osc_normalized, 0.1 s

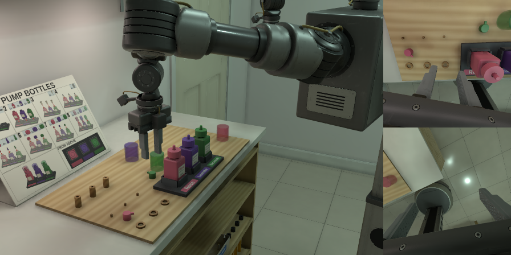R 488 -312 298, 0 0 -100, 0 -100 0, 110. L 413 433 153, 0 0 -100, -4 -100 0, 36. Base. Camera -285 1118 595, 59 -72 -36, -77 -63 0

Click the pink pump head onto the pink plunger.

[0.000, 0.000, 0.000, 0.000, 0.000, 0.000, -1.00, -0.019, 0.127, -0.105, 0.004, 0.006, 0.280, 0.34, 0.000, 0.000, 0.000]
